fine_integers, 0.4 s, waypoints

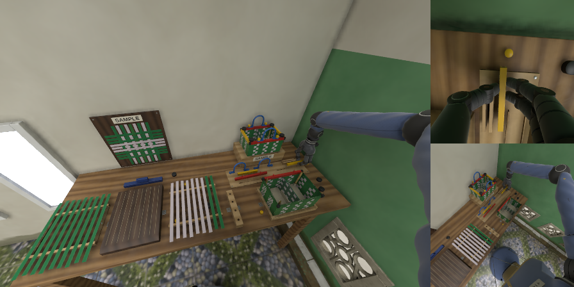R 884 -595 42, 0 0 -100, -97 -25 0, 7, tips 0 -15 176, 15 14 178, -15 15 177. Base. Camera 144 -6 822, 76 3 -65, 4 -100 -1
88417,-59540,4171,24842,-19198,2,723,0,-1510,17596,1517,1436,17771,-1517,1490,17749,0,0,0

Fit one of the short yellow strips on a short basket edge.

85442,-58441,14814,28491,-13145,-54,0,0,237,16785,1517,-41,17190,-1517,26,17167,2,0,1
